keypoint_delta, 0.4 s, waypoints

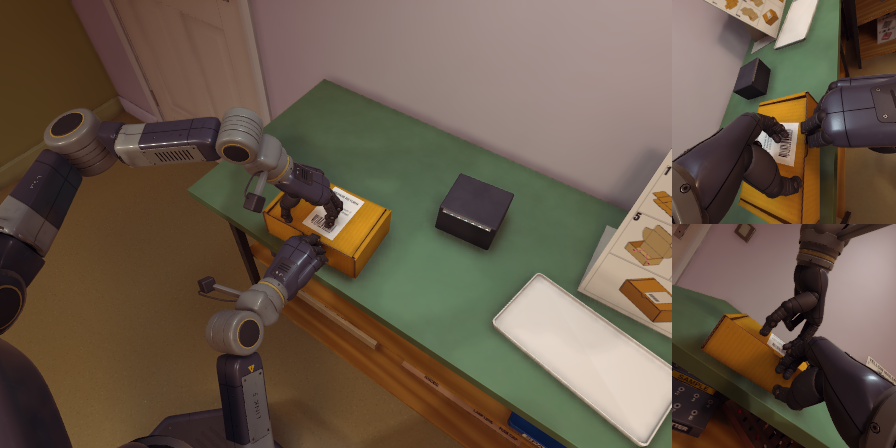R -77 728 466, 32 79 53, 40 -62 68, 15, tips 15 32 125, 24 62 125, 6 61 125, -10 41 66, -22 39 59. L -77 688 529, -11 99 7, -99 -11 -2, 62, tips 15 -9 124, 24 -86 126, 6 -86 125, -10 -40 66, -21 -40 59. Base. Camera 1598, -3 80 60, 100 3 0

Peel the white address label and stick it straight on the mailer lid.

R509493502492506493496503501t500500500i500500501m501506502r500500500l501500499 L484477493498497498488501498t500500500i500502500m500500500r500500500l499500499 B500500500
